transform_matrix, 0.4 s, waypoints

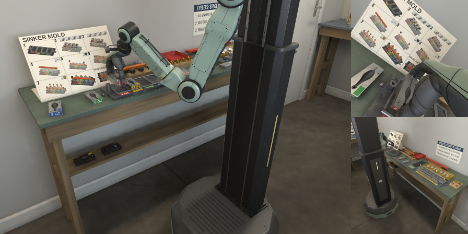R 340 -455 935, 0 -1 -100, 0 -100 1, 102, tips 19 -3 149, 30 118 150, 8 118 150, -13 51 68. Base. Camera 844 719 1420, -51 -71 -49, -81 59 -1
matrix: 1.000 -0.001 0.001 0.340 -0.001 -1.000 -0.013 -0.455 0.001 0.013 -1.000 0.935; gripper: 0.102; thumb: 0.019 -0.003 0.149; index: 0.030 0.118 0.150; middle: 0.008 0.118 0.150; ring: -0.013 0.051 0.068
base: 0.000 0.000 0.000

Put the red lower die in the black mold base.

matrix: 1.000 -0.001 -0.001 0.340 -0.001 -1.000 -0.014 -0.455 -0.001 0.014 -1.000 0.931; gripper: 0.087; thumb: 0.021 0.037 0.148; index: 0.030 0.097 0.152; middle: 0.007 0.100 0.150
